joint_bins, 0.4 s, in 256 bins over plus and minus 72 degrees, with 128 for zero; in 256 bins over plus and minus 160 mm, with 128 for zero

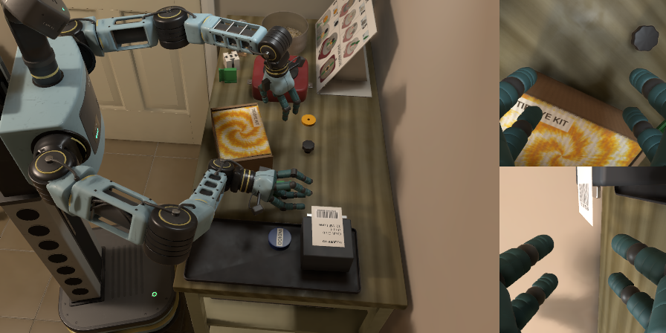R joints 90 43 -119 109 -3 -83 -63, 620 -230 92, 94 -30 -17, -17 5 -98, 44, tips 18 -30 131, 19 30 131, -19 30 131, -19 -30 131. L joints 95 1 -82 43 -100 96 -22, 617 46 146, 13 6 -99, 45 -90 0, 72, tips 18 44 131, 19 -44 131, -19 -44 131, -19 44 131. Torso joints 643. Base. Camera 361 -872 1040, 11 62 -78, 98 -18 0

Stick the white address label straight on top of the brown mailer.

128 127 128 128 128 128 128 103 128 128 128 128 128 128 128 128 128 128 128 128 128 128 128 128 128 128 128 165 128 128 128 128 128 128 128 128 128 128 128 128 128 128 128 128
